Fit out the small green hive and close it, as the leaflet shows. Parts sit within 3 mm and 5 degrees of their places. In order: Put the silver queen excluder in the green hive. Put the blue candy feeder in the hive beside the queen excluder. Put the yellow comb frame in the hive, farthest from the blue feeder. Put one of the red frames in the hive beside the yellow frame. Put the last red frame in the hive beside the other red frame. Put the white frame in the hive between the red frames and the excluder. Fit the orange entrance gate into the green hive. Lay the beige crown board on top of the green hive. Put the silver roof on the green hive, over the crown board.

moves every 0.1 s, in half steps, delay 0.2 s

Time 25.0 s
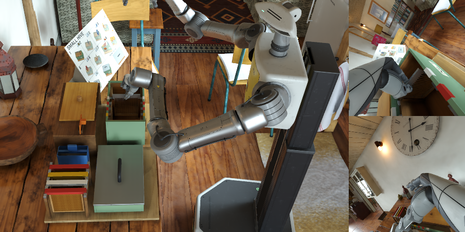C542 R478704650507537407403482486104t509490633i525612635m507613635r489613631e545762710 L462809623461592501506503400000t517457634i518443636m507452567r489453560e510777516

Lt502468484
Lt501475489i505526487
Lt500491497i501509497
Lt500501500i500499500
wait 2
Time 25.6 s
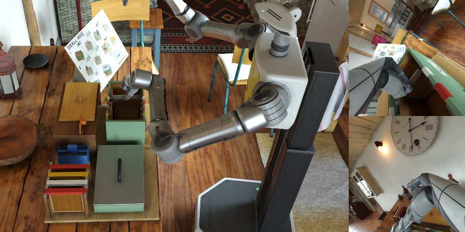C542 R478704650507537407403482486104t509490633i525612635m507613635r489613631e545762710 L462810623461592501506503400000t517458634i518442636m507452567r489453560e511778516

Lt500500499i500500499
Lt500502499i500498499
Lt499506499i499493499m500501503r500502503
Lt498510500i498488499m500501505r500501505
Lt499507500i499491500m500503506r500501506
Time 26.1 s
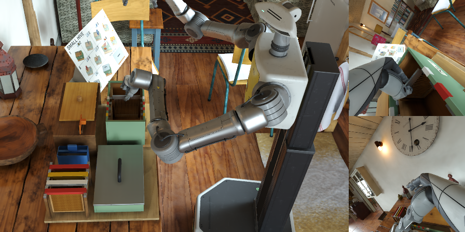C542 R478704650507537407403482486104t509490633i525612635m507613635r489613631e545762710 L462810622461592501506503400000t517460634i518440635m507452567r489453560e510778516

Lt499503501i499496501m500501507r500501506
Lm500500505r500501505
L503492497i500501500m500499504r500502504
L503464497r500501503
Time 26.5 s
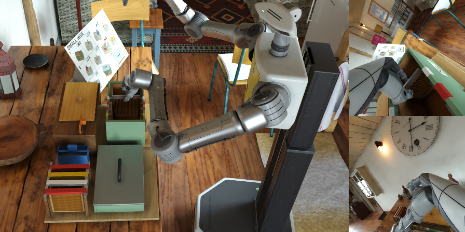C542 R478704650507537407403482486104t509490633i525612635m507613635r489613631e545762710 L462810622461592501506503400011t515469634i516429635m507454574r489455567e510778516

L499434493m500500502
L487416476m500500502e477444483
L476418456
L460446429501500498500
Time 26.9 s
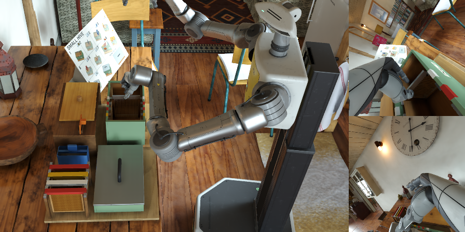C542 R478704650507537407403482486104t509490633i525612635m507613635r489613631e545762710 L462803622461592501506503400011t515469635i516430635m507454578r489456571e509774515

L449476410
L439494402
L439498402
L441498403
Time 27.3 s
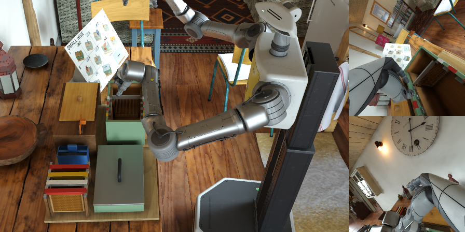C542 R478704650507537407403482486104t509490633i525612635m507613635r489613631e545762710 L454792609462592501506504400011t515469635i516430635m507454580r489456571e507765505

L442498401502500501500
L442498401
L442498401
L441498403501498498500
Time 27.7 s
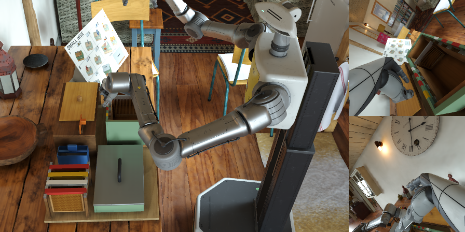C542 R478704650507537407403482486104t509490633i525612635m507613635r489613631e545762710 L442792589462592502505504400011t515469635i516430635m507454580r489456571e509762492

L441498403
L442498401
L442500401
L443506403
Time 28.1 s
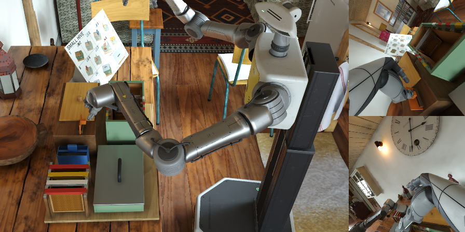C542 R478704650507537407403482486104t509490633i525612635m507613635r489613631e545762710 L429792569463593503506505400011t515469635i516430635m507454580r489456571e511758484

L448516412
L464534439
L484546468
L498536490
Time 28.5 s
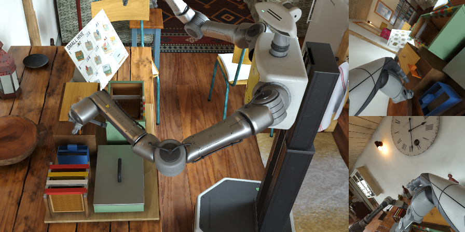C542 R478704649507537407403482486104t509490633i525612635m507613635r489613631e545762710 L417793549463593503506505400011t515469635i516430635m507454580r489456571e512756482

L502514496
hold
hold
hold
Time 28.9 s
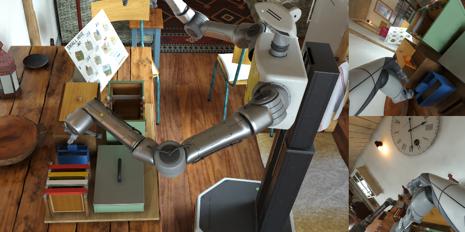C542 R478704649507537407403482486104t509490633i525612635m507613635r489613631e545762710 L415801545463593502506505400011t515469635i516430635m507454580r489456571e512758483

hold
hold
hold
L504498502
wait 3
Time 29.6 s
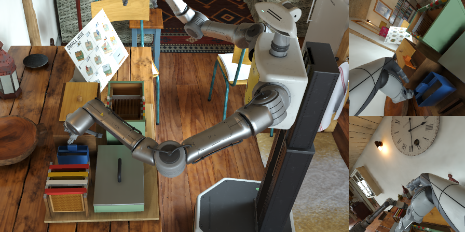C542 R478704649507537407403482486104t509490633i525612635m507613635r489613631e545762710 L415801545463593502506505400011t515469635i516430635m507454580r489456571e512759483

L502518501
L502538501502500501500
L502544501
L503536499
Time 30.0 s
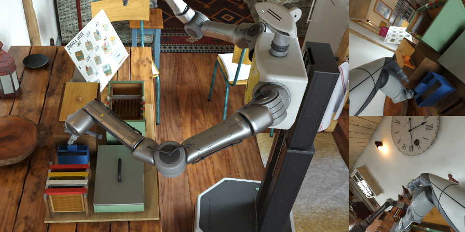C542 R478704649507537407403482486104t509490633i525612635m507613635r489613631e545762710 L415805545462593503506505400011t515469635i516430635m507454580r489456571e512761484

L503530499
L503526499
L503516499
hold
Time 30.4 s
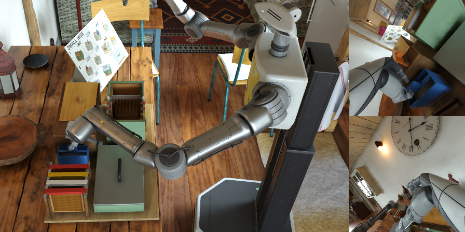C542 R478704649507537407403482486104t509490633i525612635m507613635r489613631e545762710 L414812545462593503506506400011t515469635i516430635m507454580r489456571e513764485

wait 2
Lt501496500i500503500
Lt501494500i500504500
Lt501494500i500504500
Lt501495500i501505500
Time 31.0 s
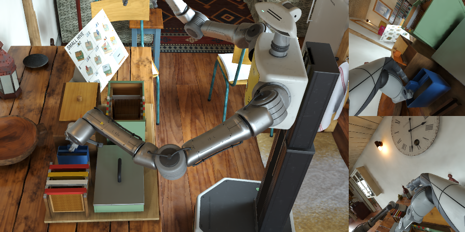C542 R478704649507537407403482486104t509490633i525612635m507613635r489613631e545762710 L414813545462593503506506400010t516468635i516431635m507454580r489456571e513765485

Lt500500499i500505500
Li501505500
Lt500501500i501505500
Li501505500
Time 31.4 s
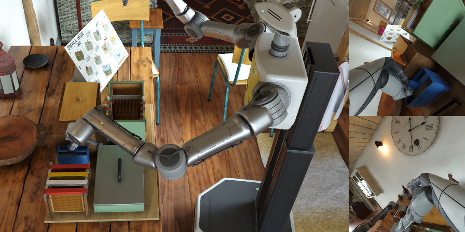C542 R478704649507537407403482486104t509490633i525612635m507613635r489613631e545762710 L414813545462593503506506400003t516464634i517437636m507454580r489456571e513765485

Lt500497499i500502499
Lt501491497i501506497m500499499r500500498
Lt502485495i502511495m500500496r500500497
Lt501485495i502513495r500500497
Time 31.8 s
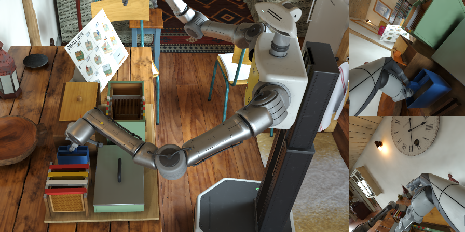C542 R478704649507537407403482486104t509490633i525612635m507613635r489613631e545762710 L414813545462593503506506400003t516465635i518440636m507454580r489456571e513765485

L504486500t501486496m500500497r500500497
L504470500t501486496m500500497r500500497e494482499
L503444499t501486496m500500497r500500497e490470498
L503418499t501487496m500500497r500500497e488460497
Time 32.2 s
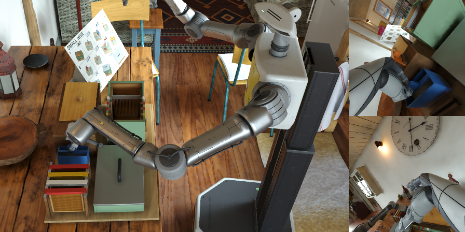C542 R478704649507537407403482486104t509490633i525612635m507613635r489613631e545762710 L415812545462593503506506400000t516463634i517440635m507453576r489456567e513763485

L503400499t501487496m500500497r500499497e487454499
L504390500t501487496m500500497r500499497e487450500
L503384499t501487496m500500497r500499497e488446503
L503382499t501487496m500499497r500499498e486442507
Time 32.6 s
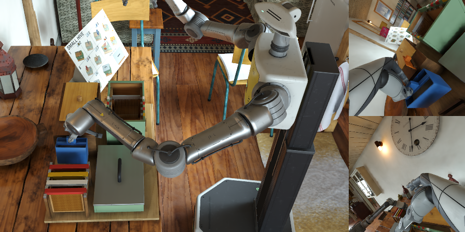C542 R478704649507537407403482486104t509490633i525612635m507613635r489613631e545762710 L414798545462592503506506400000t516463634i517440635m507453572r489456564e512757483

L504386500t501487496e484440510
L506390505t501487496m500499498r500499499e484442515
L511412514t501487496e489456515
L519452526t501487496e492478512
